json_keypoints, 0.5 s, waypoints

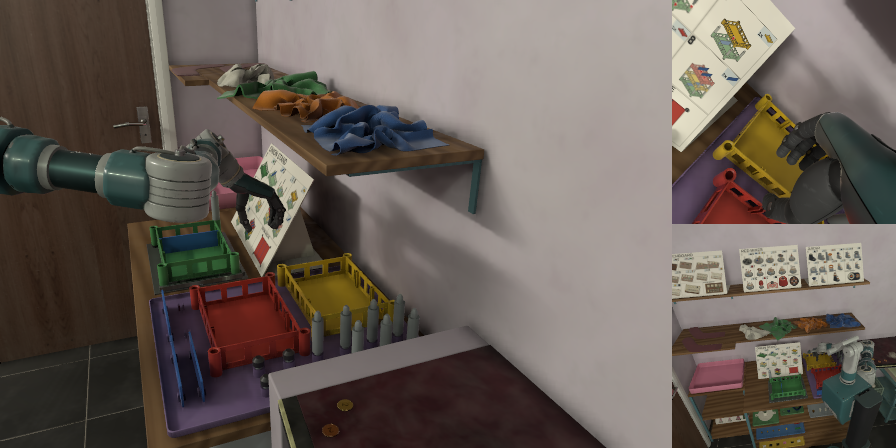R 587 -199 206, 3 -7 -100, 96 -26 5, 41, tips 15 18 124, 21 75 125, 4 75 125, -13 75 121, -28 78 110. Base. Camera -66 -1144 679, 64 67 -38, 73 -69 1
{"arm": {"points": [583.6, -191.3, 325.3, 557.4, -191.3, 204.2, 616.6, -207.5, 207.0], "thumb": [15.0, 18.5, 124.0], "index": [21.3, 75.0, 125.1], "middle": [4.2, 74.7, 125.3], "ring": [-12.7, 74.8, 121.2], "little": [-27.9, 77.7, 109.7]}, "base": [0.0, 0.0, 0.000]}

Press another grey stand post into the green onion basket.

{"arm": {"points": [536.5, -390.1, 299.9, 514.5, -372.6, 179.3, 560.3, -413.4, 180.6], "thumb": [15.1, 18.5, 124.0], "index": [22.0, 75.0, 124.9], "middle": [4.0, 75.4, 124.6], "ring": [-12.7, 74.9, 121.2], "little": [-27.8, 77.9, 109.7]}, "base": [0.1, 0.0, 0.000]}
